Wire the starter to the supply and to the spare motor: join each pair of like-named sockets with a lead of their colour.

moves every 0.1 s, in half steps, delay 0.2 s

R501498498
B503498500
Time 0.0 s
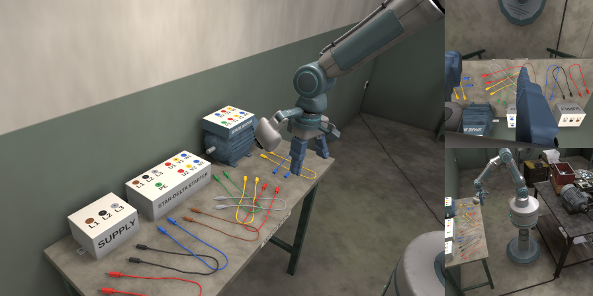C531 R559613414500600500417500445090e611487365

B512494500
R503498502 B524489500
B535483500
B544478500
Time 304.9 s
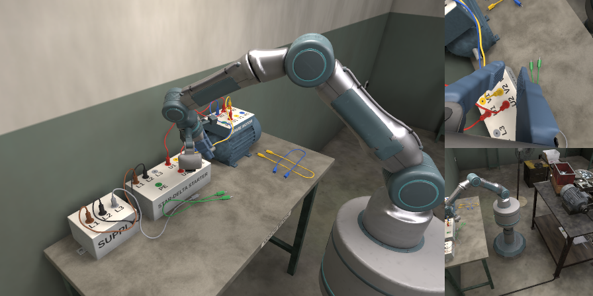C531 R501638469541585535517530406027e557540424

R541542494505468450500
R535548495503468451500
R528554498503468451500
R523562499504468452500
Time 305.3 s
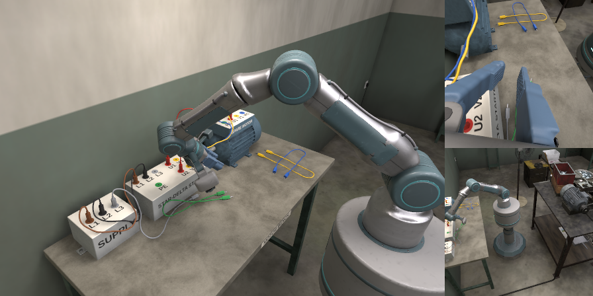C531 R510647468559565549549520415027e549549420

R516566499505472457500
R510564500503480471500
R507552500501488484500
R504536501500494493500
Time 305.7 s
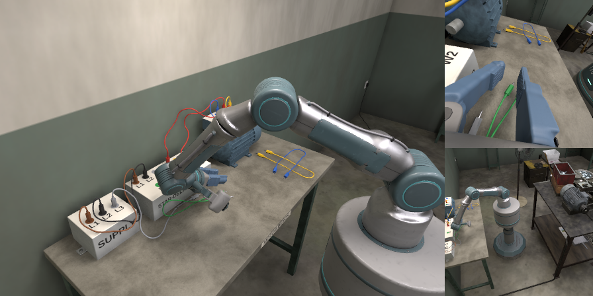C531 R513661467565542564570502428027e539565416

R503518500
hold
hold
hold
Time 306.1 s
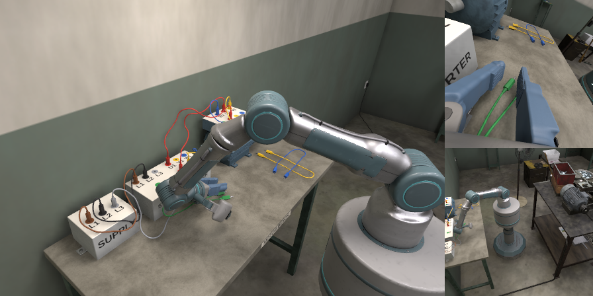C531 R513668468564539566572498431027e535573416

R503498500
hold
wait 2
R491502496500500500503
R482508495500498500500
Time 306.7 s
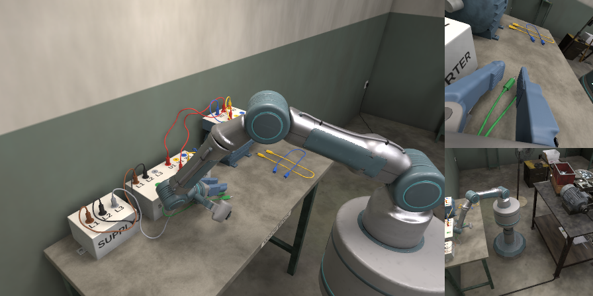C531 R513668468564539566572498431027e535573416

R486516495
R498520499
R504520501
R504518501
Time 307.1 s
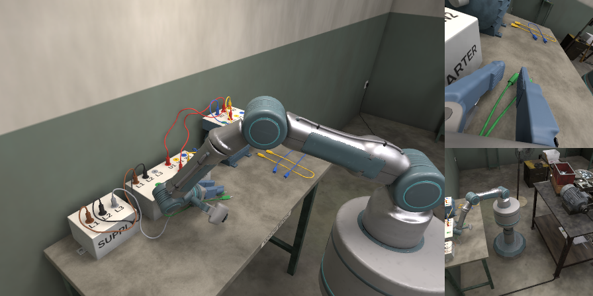C531 R511671467564539567573498432027e534576415

R506510499
R509502497
R511498498
R513498502
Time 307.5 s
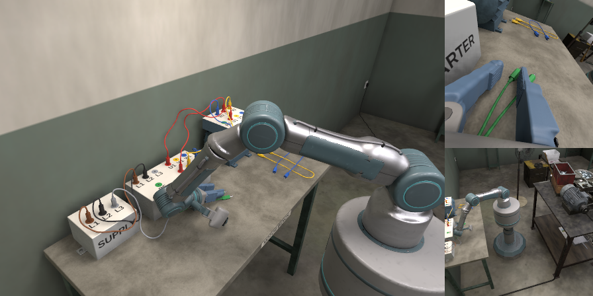C531 R511675467564539567573498432030e533579415

R513500506
R511502505
R509502501
hold
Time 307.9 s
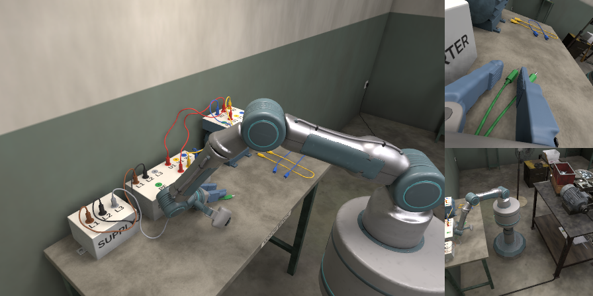C531 R513675468564539567573498432030e533578416

hold
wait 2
R511500498500500500510
R515496493
R516496491
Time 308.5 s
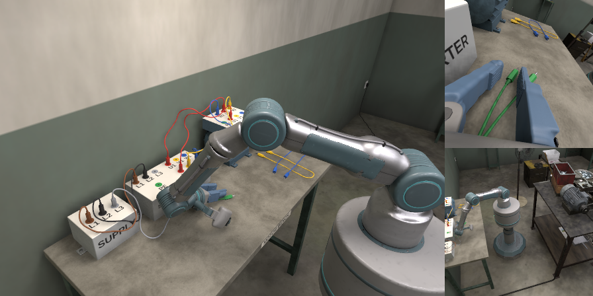C531 R513675467563539567573499432030e533578416

R513496492
R507496493
hold
R503488500
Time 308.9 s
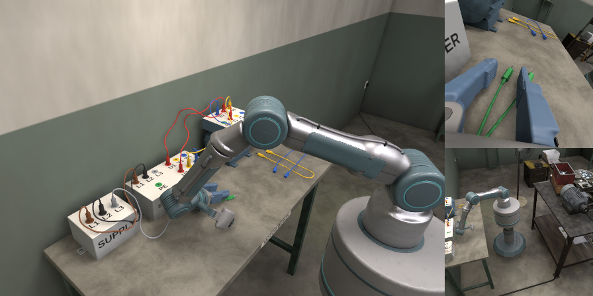C531 R516675466563539567573498432040e534576415

R502482501500502500489
R495484507
R489494512
R492500511
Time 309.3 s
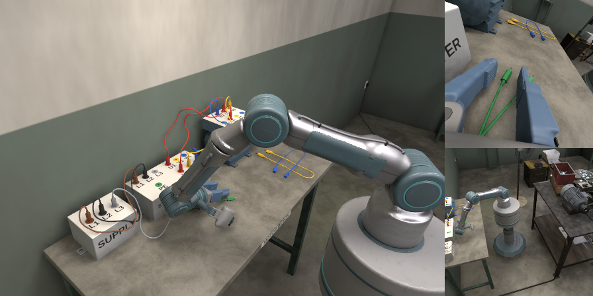C531 R515673466564539567573498431039e534575415

R498504503
R501506498
R503508500
R503508500
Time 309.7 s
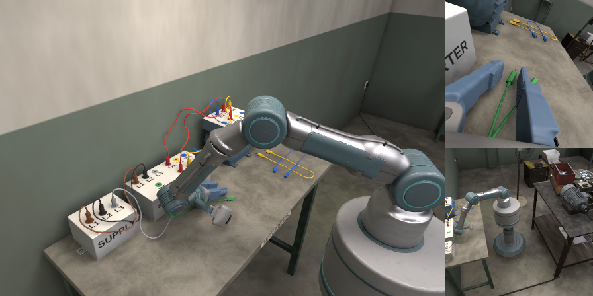C531 R514673468564539566573498431029e534576416

R503508500
hold
hold
hold
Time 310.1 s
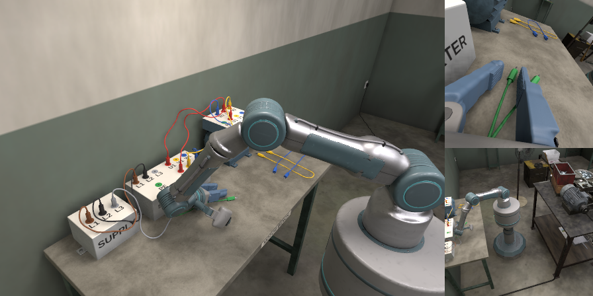C531 R514675468564538567573498431029e533578416

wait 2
R506500502
R508498506
hold
R507500505
R504500501
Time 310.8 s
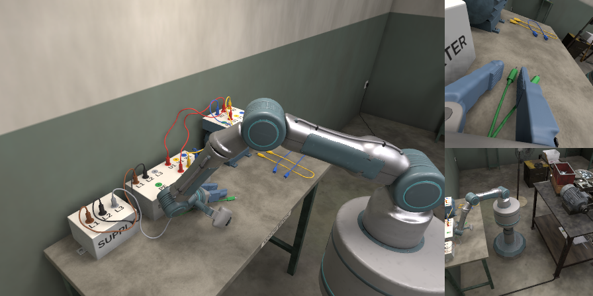C531 R514675468564539567573498431029e534578416

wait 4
R506500502
R508500503500500500471
hold
hold
hold
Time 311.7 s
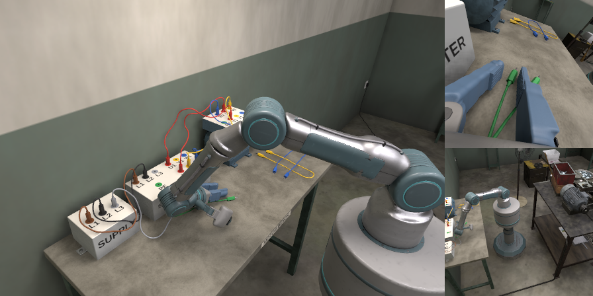C531 R514675468564539567573498431029e534577416

hold
hold
hold
hold
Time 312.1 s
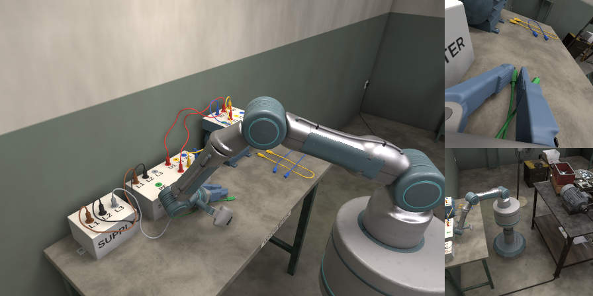C531 R514675469564539567573499431011e534577416

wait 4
R504474501500502503500
R504442498500506507500
R507412490503518519500
R508398481506530533500
R510400475506536541500
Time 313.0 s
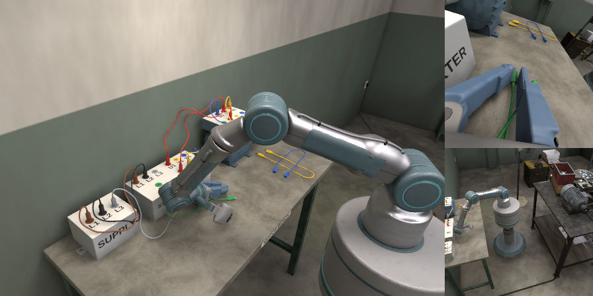C531 R515670469564540566572500430011e536572417

R511410471507538542500
R510420468507538542500
R508426467506538541500
R509428470506538541500
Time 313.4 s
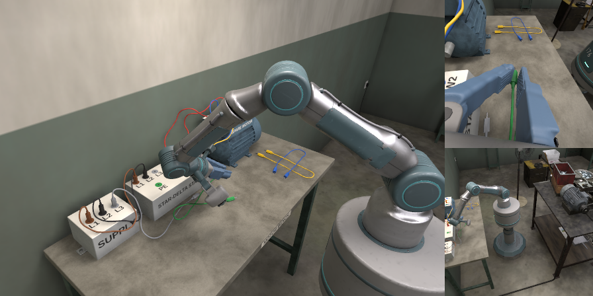C531 R516650464565555553550521416011e546553417

R509430470506536541500
R508432471506536543500
R507432473506538543500
R507432476506538541500
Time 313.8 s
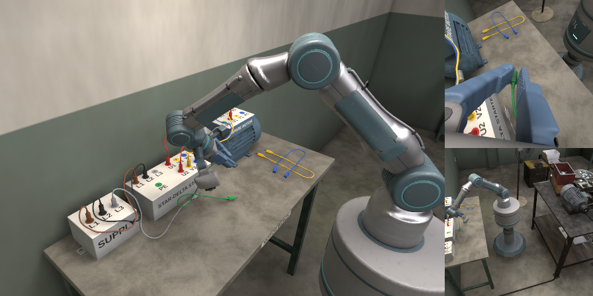C531 R518635457557572539516537408011e558537416

R505432479506536541500
R502430480506536541500
R504428481507536542500
R503428482507536542500
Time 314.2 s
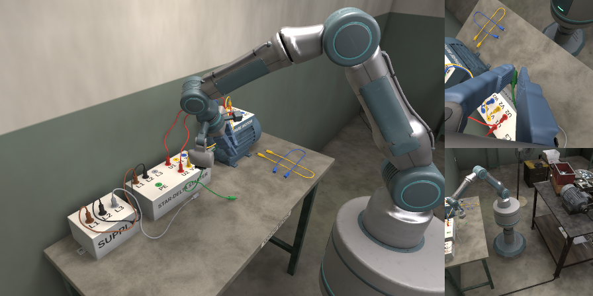C531 R518621452542586529478541411011e574523414

R503426485505536542500
R501424488505536542500
R500420490506536541500
R499416492507536542500
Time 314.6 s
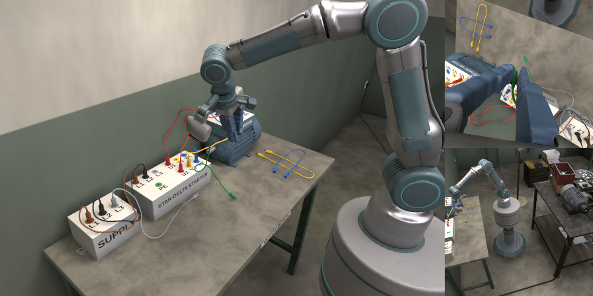C531 R518606448521594526444533424011e592514411

R500412493507536542500
R501402496507536542500
R498398499506534541500
R498406499505526531500
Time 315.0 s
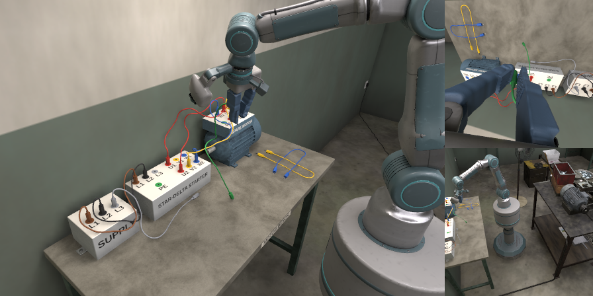C531 R518589446498596528418515445011e609508407

R500422500505518521500
R500446500502510511500
R503468500
R503486500
